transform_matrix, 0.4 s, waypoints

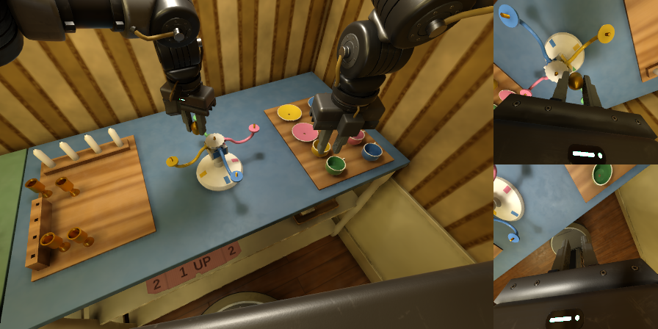R 410 -236 1010, 0 0 -100, -14 -99 0, 22. L 566 49 960, 0 0 -100, 49 87 0, 25. Base. Camera 123 -12 1378, 59 -9 -80, -16 -99 0
right matrix: 0.990 -0.141 0.002 0.410 -0.141 -0.990 0.002 -0.236 0.001 -0.002 -1.000 1.010; gripper: 0.022
left matrix: -0.873 0.488 -0.002 0.566 0.488 0.873 0.003 0.049 0.003 0.002 -1.000 0.960; gripper: 0.025
base: 0.000 0.000 0.000

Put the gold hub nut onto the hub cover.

right matrix: 0.990 -0.141 0.002 0.410 -0.141 -0.990 0.002 -0.235 0.001 -0.002 -1.000 1.011
left matrix: -0.941 0.337 -0.005 0.575 0.337 0.941 -0.004 0.001 0.003 -0.005 -1.000 0.966; gripper: 0.000
